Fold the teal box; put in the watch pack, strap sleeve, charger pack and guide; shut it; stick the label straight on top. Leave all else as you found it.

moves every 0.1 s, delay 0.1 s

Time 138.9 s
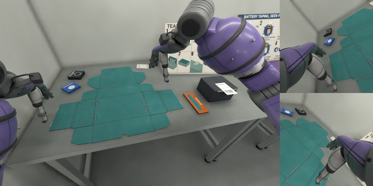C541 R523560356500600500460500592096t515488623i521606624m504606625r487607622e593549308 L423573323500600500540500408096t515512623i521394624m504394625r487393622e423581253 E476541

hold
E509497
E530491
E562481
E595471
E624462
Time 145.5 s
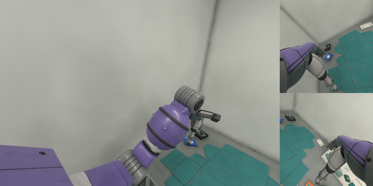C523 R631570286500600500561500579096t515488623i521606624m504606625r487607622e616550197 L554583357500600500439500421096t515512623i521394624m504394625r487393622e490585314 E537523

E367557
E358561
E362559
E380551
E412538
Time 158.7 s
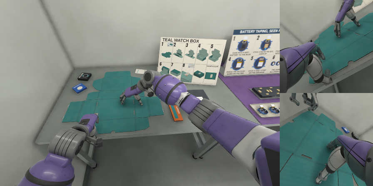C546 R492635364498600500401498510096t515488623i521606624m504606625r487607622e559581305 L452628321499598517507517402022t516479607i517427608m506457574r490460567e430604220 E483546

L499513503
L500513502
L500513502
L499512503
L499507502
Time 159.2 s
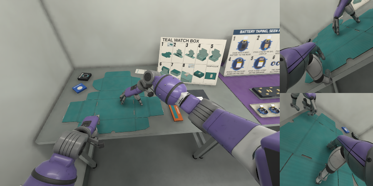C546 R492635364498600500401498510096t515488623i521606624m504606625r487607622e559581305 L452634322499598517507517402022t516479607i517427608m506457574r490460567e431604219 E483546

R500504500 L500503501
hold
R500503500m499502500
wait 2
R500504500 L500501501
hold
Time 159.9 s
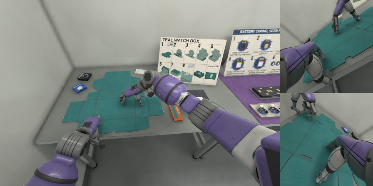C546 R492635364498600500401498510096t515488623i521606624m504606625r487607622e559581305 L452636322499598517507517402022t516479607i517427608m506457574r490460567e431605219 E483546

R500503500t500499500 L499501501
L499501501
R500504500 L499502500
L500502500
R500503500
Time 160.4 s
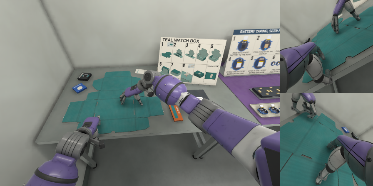C546 R492635364498600500401498510096t515487623i521606624m504606625r487607622e559581305 L452637323499598518507518402022t516479607i517427608m506457574r490460567e431605219 E483546

hold
R500504500
Rt500501500
hold
R500503500 L500501501
hold
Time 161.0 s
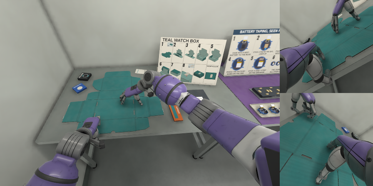C546 R492635364498600501401498510096t515488623i521606624m504606625r487607622e559581305 L452637322499598517507518402022t516479607i517427608m506457574r490460567e432605219 E483546

R500504500 L500501501
hold
L500502500
Rt501500500
R500503500 L499502501
Rt500499500
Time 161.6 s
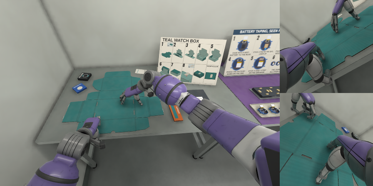C546 R492635364498600500401498510096t515488623i521606624m504606625r487607622e559581305 L452638323499598517507517402022t516479607i517427608m506457574r490460567e432605219 E483546

R500504500t500498499 L500501501
Rt500497498 L500501500
Rt500496498 L500502500
Rt499500500
R500503500t500502502 L500502501
Rt500503502 L500501501
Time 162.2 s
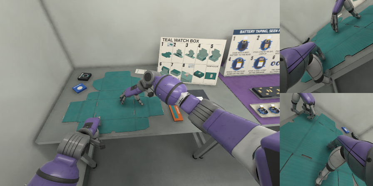C546 R492635364497600501401497510096t515485621i521606624m504607625r487607622e559581305 L452638323499598517507518402022t516479607i517427608m506457574r490460567e432605219 E483546

R500504500
hold
Rt500502501
Rm499501500
L500501502t501501500
L499501503
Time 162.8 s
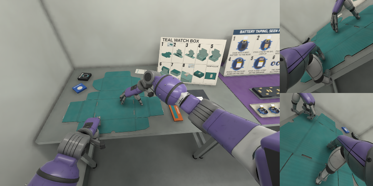C546 R492635364498600501401498510096t515487623i521606624m504607625r487607622e559581305 L452638323499598517507517402022t516479607i517427608m506457574r490460567e432605219 E483546

L499501503
Rt500502501 L499501503t501500500
L500501503
Rm499500501 L500501504t500499500
L500500505
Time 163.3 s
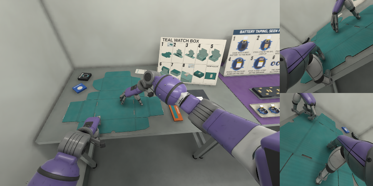C546 R492635364498600501401498510096t515488623i521606624m503607625r487607622e559581305 L452638324499599517507517402023t517480606i517427608m506457574r490460567e432605221 E483546

Rm500500501
L499500504t501498499
L499500504
Rm501499500 L499500505t501497499
Rm501498500 L500500505t500497499
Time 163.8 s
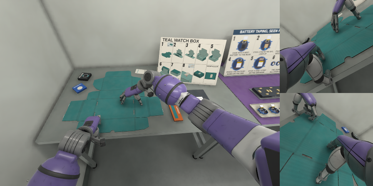C546 R492635365498600501401498511096t515488623i521606624m503608625r487607622e559581305 L452638325499599517507517402023t517480607i517427608m506457574r490460567e432605222 E483546

L500500505
Rm501497501 L500500504
L500500504t501496499
Rm502497501 L500499505
hold
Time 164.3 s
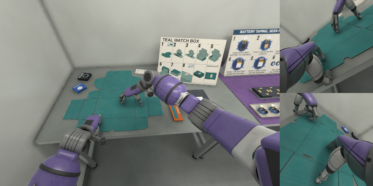C546 R492635365498600501401498511096t515488623i521606624m503608625r487607622e559581305 L452638326499599517507517402023t516480606i517427608m506457574r490460567e432605223 E483546

Rm502496501
Rt501500500 L500500502t501496499
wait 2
R501505499m501496501 Lt501496499
R501506499499500500500
Lt502495499
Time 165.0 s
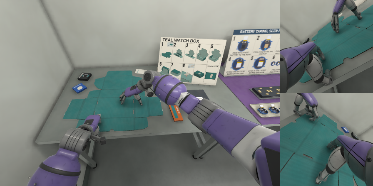C546 R492635365498600501401497511096t515488623i521606624m504607625r487607622e559581305 L452638326499599517507517402023t516480606i517427608m506457574r490460567e432605223 E483546

R501506499
R501507499
Rt501502500
R502507499m501496502
Rt501503501
Rt501504501
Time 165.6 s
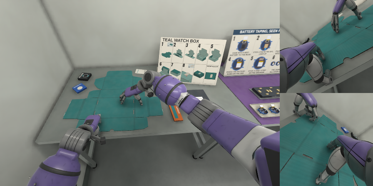C546 R492635365497600501401497511096t515487622i521606624m504607625r487607622e558581305 L451638327499599517507517402022t516479606i517427608m506457574r490460567e432605223 E483546

Rt501505501
Rt501505501
Rt501506502 L500499502500500500500
Rt501506502 L501500502498501500500t502495499
R501507499m500495501 L501501502496502500500
Rt501506501 L500501502496502500500
Rt500505501 L500502502496502500500
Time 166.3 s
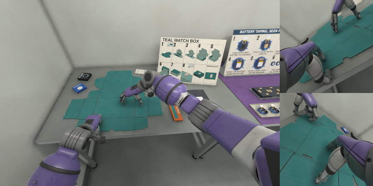C546 R492635365497600501401497511096t516488623i521606624m504607626r487607622e559581305 L452639326499599513505514401021t517479606i517427608m506457574r490460567e431604225 E483546

Rt500504500 L500502502496502500500t501496499
L500501502496501500500
Rm500495501 Lt500496500
Rt500505501
R501506499m500494500 Lt500497500
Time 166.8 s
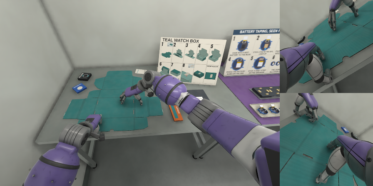C546 R492635365497600501401497511096t515489622i521606624m504607625r487607622e558581305 L452639326499600508503508400021t517478606i517427608m506457574r490460567e430604227 E483546

L500501502
R501506499 Li500501500
Rm500495501
Lt500498500
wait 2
R501507499m500495502 Lt500498500
Rt501504501
L500501501500501500500
Lt500499500
Li500499500
R501506499
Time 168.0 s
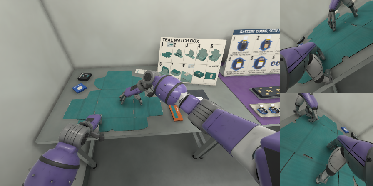C546 R492635365497600501401497511096t515489622i521606624m504606625r487607622e558581305 L452639326499600508503508400021t517478606i517427607m506457574r490460567e430604227 E483546

hold
hold
Rm501496501
Lt499500500
hold
Rt501504501
hold
R501507499
Rm500497501
Rt501504501
hold
Lt500501500
hold
R501506499
hold
Lt500500501
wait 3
L500501501
hold
Rm499497500 L500501502
hold
L500502502t501500500
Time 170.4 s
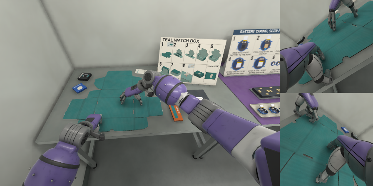C546 R492635365497600501401497511096t515489622i521606624m504606625r487607622e559581305 L452639326499600508503508400023t517480607i517427607m506457574r490460567e430604228 E483546

L500502503
L500501503
L500501503
R501507500m500498501 L500501503
L500501504t501498499
hold
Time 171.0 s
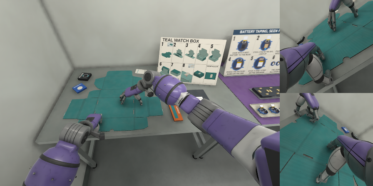C546 R492635365497600500401497511096t515489622i521606624m504606625r487607622e558581305 L452639327499600508502508400024t517481607i517427607m506457574r490460567e430603229 E483546

Rm500498502 L500501504t501497499
hold
R501507499m501498501 Lt501496499
hold
Lt501495498
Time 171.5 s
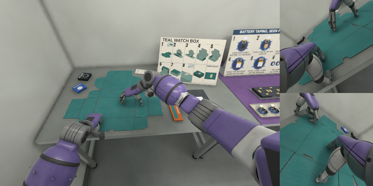C546 R492635365497600501401497511096t515489623i521606624m504606625r487607622e559581305 L452639327499600508502508400024t517481607i517427607m506457574r490460567e430603229 E483546

hold
hold
hold
L500499502
L500497503t499497500i500502500r500500499
L500496503t499495499i500505498m500500497r500500497
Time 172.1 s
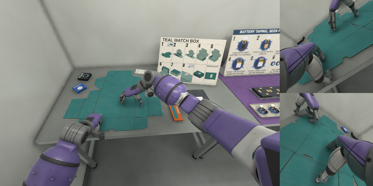C546 R492635365497600501401497511096t515489623i521606624m504606625r487607622e558581305 L452639327499600508502508400023t517480606i517427607m506457574r490460567e430603228 E483546

L501495503t500493499i501507498
L500496503t500498499i500499500m500500501r500500501
L500496503m500500502r500500502
Rm501498501 L500496503i499495502
L500495503t500498499
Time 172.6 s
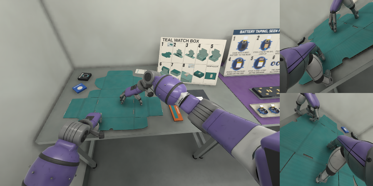C546 R492635365497600501401497511096t516489623i521606624m504606625r487607622e559581305 L452637327499600508502508400023t517480607i517428607m506456574r490460566e430603229 E483546

L500495502t500497499
L499496502
Lt500499500
Rm501498501 Lt500501500
L500500501
R501506498
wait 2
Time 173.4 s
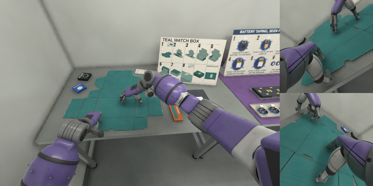C546 R492635365497600501401497511096t516490623i521606624m504606626r487607622e559581305 L452636328499600508503508400021t517479606i517427608m506456574r490460566e430603229 E483546

hold
Rm501498500 L500500500
hold
hold
Rt500503501
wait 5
Rt500502500
hold
Rm502498501
Rt500503501
hold
hold
R501507498m501498501
hold
Rt500503500
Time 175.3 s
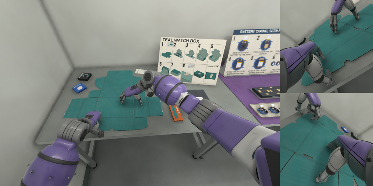C546 R492635365497600501401497511096t515490623i521606624m504606625r487607622e559581305 L452635328499600508503508400021t517479606i517427608m506456574r490460566e430603229 E483546

hold
hold
Rm501498501
R501506498
R501506495
R501505492499498499500
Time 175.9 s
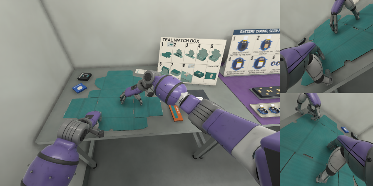C546 R492635365497600501401497511096t515490622i521606624m504607625r487607622e559581305 L452636328499600508503508400021t517479606i517427608m506456574r490460566e430603229 E483546

R501504489t501502501
R502504488t502501501m501497501
R502505488500499500500t503501501
R502505489500498500500t503501500
R502505489499498499500t504501500
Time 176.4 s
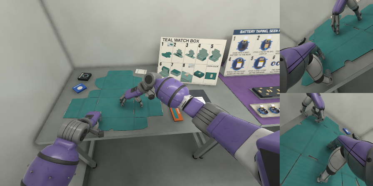C546 R492635360497600501400497509096t513491623i521606624m504606626r487607622e563583302 L452635328499600508503508400021t517479606i517427608m506456574r490460566e430603229 E483546

R502505488t505501500m501498500
R502504488
R502504488499499499500t504501500
R502505489
R501505489499498500500
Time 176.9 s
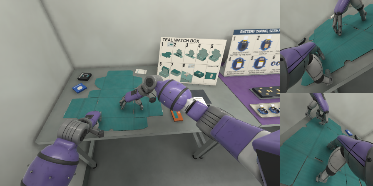C546 R493635355498600501400497507096t516491622i521606624m504606625r487607622e566584300 L452635328499600508503508400021t517479606i517427608m506456574r490460566e430603229 E483546

R502504489
R502504488
R502505489499499499500m501499500
R502504489
R501504492m501499500
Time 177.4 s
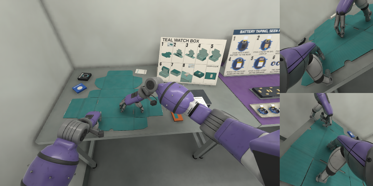C546 R493635350498600501400498505096t517491622i521606624m504606625r487607622e568585298 L452636328499600508503508400021t517479606i517427608m506456574r490460566e430603229 E483546

Rt501500501
hold
R501504498
R501504498
hold
Rt499496500m500501501
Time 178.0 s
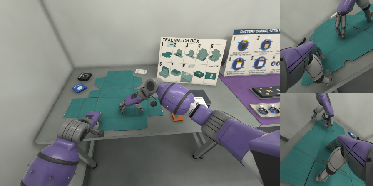C546 R493635349498600500400498505096t516492623i521606624m504606625r487607622e569586297 L452636328499600508503508400021t517479606i517427608m506456574r490460566e430603229 E483546

Rt499494499i500505498m500503499
Rt500485494i500513493m500509495r500505497
Rt501480489i500518489m500516490r500514492
Rt500479485i500520485m500517489r500517489
Rt499486488i500515487m500516488r500517487
Rt498492493
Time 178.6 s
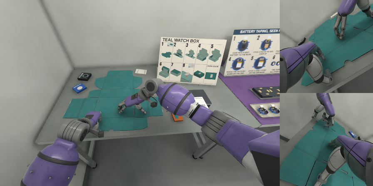C546 R494636348498600500400498505096t516471614i521622616m504620617r487619615e569586297 L452635328499600508503508400021t517479606i517427608m506456574r490460566e430603229 E483546

Rt498497497m500506495r500507493
Rt500499498r500504497
R499501502
R497501508
R495500514
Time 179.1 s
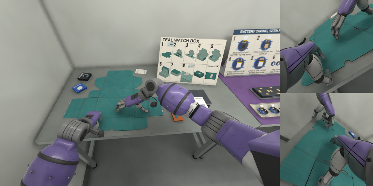C546 R493636349498600500400498505096t515464606i521630607m504630608r487631604e569586297 L452635328499600508503508400021t517479606i517427608m506456574r490460566e430603229 E483546

R494501517500501499500
R494502517
R494502518500501499500
R493501518501502499500
R493501518
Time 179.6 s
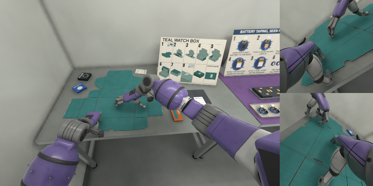C546 R490637358499600499400499507096t515464606i521630607m504630608r487631604e559582303 L452635328499600508503508400021t517479606i517427608m506456574r490460566e430603229 E483546

R493502517
R495504514
R497505510500499500500
R498503505
R499501501
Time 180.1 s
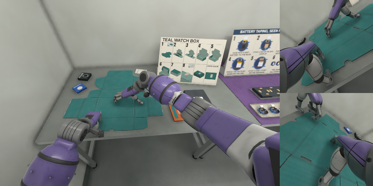C546 R488638366500600500400500507096t515464606i521630607m504630608r487631604e551579307 L452636328499600508503508400021t517479606i517427608m506456574r490460566e430603229 E483546

hold
hold
hold
R500502500
R500503500
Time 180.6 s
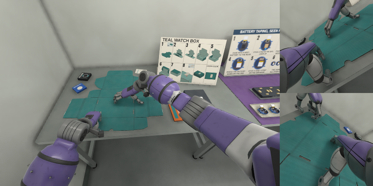C546 R487638366500600500400500507096t515464606i521630607m504630608r487631604e551579306 L452636328499600508503508400021t517479606i517427608m506456574r490460566e430603229 E483546

R500503500
R500503500
R500503500
R500504500
hold
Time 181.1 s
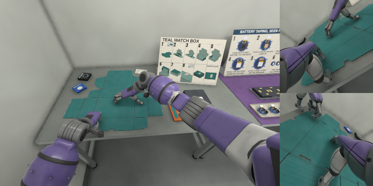C546 R487640366499600500400499507096t515464605i521630607m504631608r487631604e551579306 L452636328499600508503508400021t517479606i517427608m506456574r490460566e430603229 E483546

Rt500500501
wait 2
R501503499m499499501
R501503496500499499500
R501503493
R501503490
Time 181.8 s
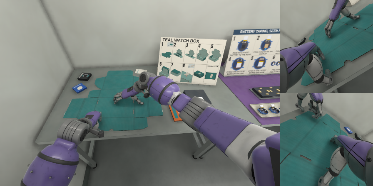C546 R487640365499600501400499506096t514463606i521630607m502631607r487631604e551580306 L452636328499600508503508400021t517479606i517427608m506456574r490460566e430603229 E483546

R501503489499499499500m502497502
R501503490t502501501
R502503491500499499500t503501500
R502504490500499499500m503497502
R502504490m503496502
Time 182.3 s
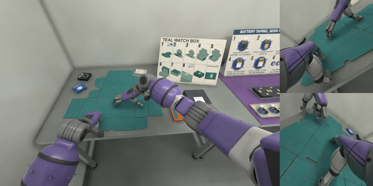C546 R488640360499600501400499505096t515464606i521630607m503632607r487631604e555582303 L452636328499600508503508400021t517479606i517427608m506456574r490460566e430603229 E483546

R502503490499499499500
R502503490499498499500m503496503
R502504490m502496503
R502504490t502500501
R502504490
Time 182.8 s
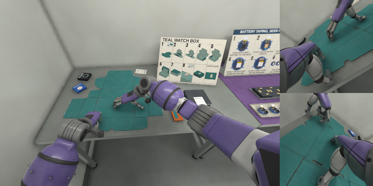C546 R488640356499600501400499503096t515464606i521630607m504631608r487631604e558584302 L452636328499600508503508400021t517479606i517427608m506456574r490460566e430603229 E483546

R502504490499498499500m502495503
R502504489
R502504489t502501501
R501504489500499498500
R501504490
